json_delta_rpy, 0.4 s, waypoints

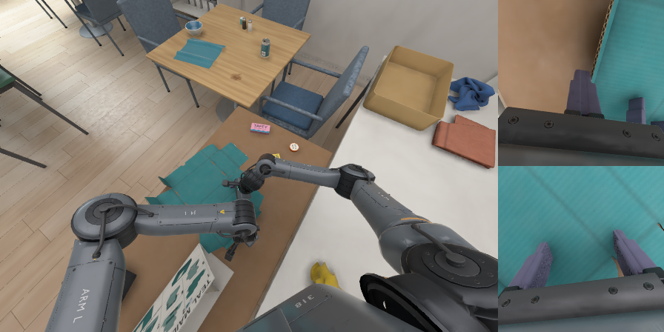R 426 -50 19, 11 41 -91, 97 -26 0, 86. L 247 -28 66, -1 -1 -100, 94 34 -2, 0. Base. Camera 214 -26 809, 38 -18 -91, -42 -91 0

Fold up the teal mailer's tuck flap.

{"right": {"position": {"x": -5.0, "y": -1.0, "z": -7.9}, "rotation": {"roll": -0.5, "pitch": 0.2, "yaw": 0.5}, "grip": 0.92}, "left": {"position": {"x": 46.2, "y": 18.0, "z": -19.5}, "rotation": {"roll": 0.2, "pitch": -0.9, "yaw": 0.1}}, "base": {"forward": 0.3, "left": 0.1, "turn_left": 0.0}}
